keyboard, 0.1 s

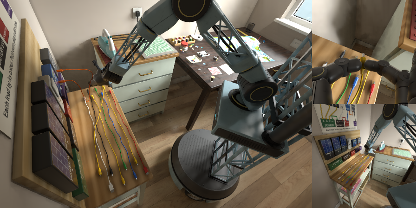R -306 667 767, -51 64 57, 69 -10 72, 4, tips 0 -17 159, 30 108 170, 0 10 161, -30 98 175. Base. Camera 1519, 8 75 66, 99 -10 0

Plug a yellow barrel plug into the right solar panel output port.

> d13 r6 w1 x4
